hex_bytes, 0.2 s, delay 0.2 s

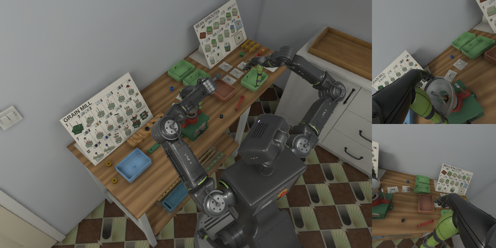R 309 971 987, -23 97 -10, -39 0 92, 96, tips 15 -12 123, 21 106 124, 4 106 125, -13 107 122, -28 104 102. L 13 1062 903, 0 100 0, 74 0 -67, 96, tips 15 11 123, 24 -100 125, 6 -100 126, -10 -43 56, -22 -42 51. Base. Camera 1287, -1 81 59, 100 1 0

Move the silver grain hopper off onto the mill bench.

8008008008008008000008008008008008008008008008008008008008008008007F88036FE800800800280800800800800800800800800800800800800800800800800800800
